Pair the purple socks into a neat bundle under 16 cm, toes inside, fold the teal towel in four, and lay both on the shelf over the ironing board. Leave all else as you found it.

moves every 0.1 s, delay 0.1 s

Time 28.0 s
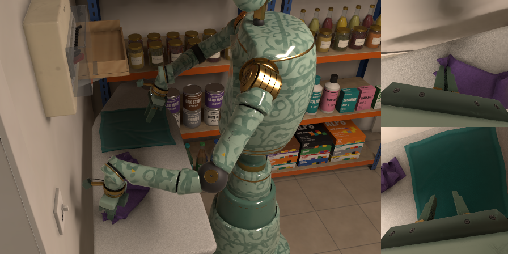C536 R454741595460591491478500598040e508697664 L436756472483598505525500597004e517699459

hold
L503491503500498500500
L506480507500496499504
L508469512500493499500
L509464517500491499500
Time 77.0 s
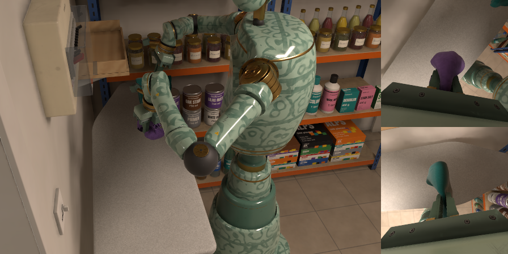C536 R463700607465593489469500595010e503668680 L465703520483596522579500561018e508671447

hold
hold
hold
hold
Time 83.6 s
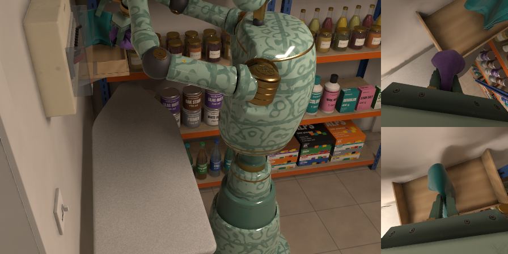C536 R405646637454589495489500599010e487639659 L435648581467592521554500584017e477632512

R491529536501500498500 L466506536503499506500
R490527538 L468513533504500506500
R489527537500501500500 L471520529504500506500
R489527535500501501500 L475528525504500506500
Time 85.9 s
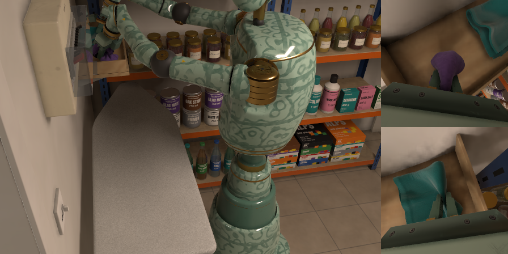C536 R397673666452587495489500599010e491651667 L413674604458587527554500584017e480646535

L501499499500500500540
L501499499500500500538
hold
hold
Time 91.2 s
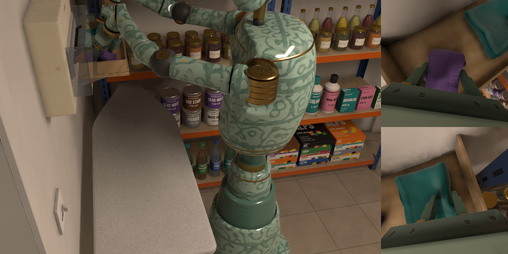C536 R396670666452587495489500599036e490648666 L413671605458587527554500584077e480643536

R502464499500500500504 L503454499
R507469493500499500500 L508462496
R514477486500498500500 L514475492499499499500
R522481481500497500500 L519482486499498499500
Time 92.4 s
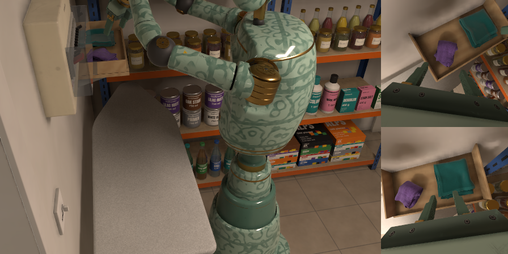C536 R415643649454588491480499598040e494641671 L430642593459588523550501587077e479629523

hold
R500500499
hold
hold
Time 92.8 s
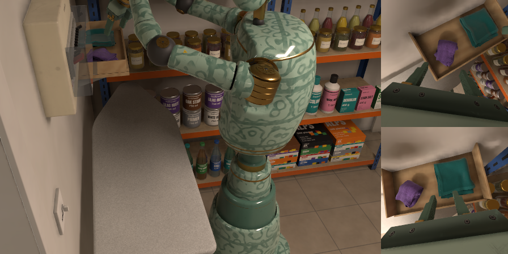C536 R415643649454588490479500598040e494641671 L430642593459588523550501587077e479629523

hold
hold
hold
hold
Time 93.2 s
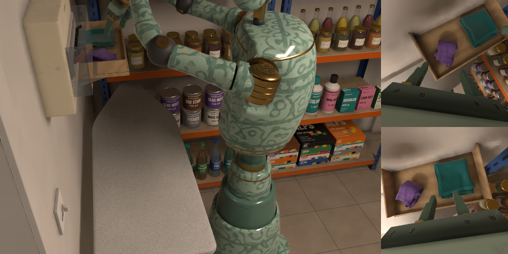C536 R415643649454588490479500598040e494641671 L430642593459588523550501587077e479629523

hold
hold
hold
hold
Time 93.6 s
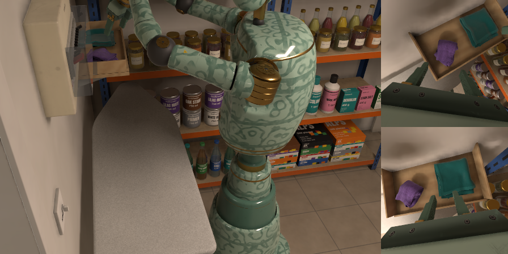C536 R415643649454588490479500598040e494641671 L430642593459588523550500587077e479629523

done
